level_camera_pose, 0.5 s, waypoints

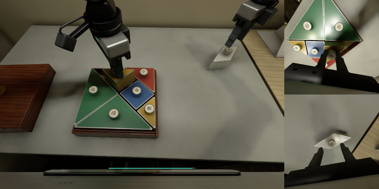R 327 290 407, 0 100 0, 83 0 56, 56. L -72 278 256, 1 100 0, -52 1 86, 27. Base. Head 0 58. Camera 1258, 0 85 53, 100 0 0
R582573352500600500583500556056 L482569314501600500448501586027 B500500500 E500500

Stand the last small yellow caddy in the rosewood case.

L482576314501600500448501585000
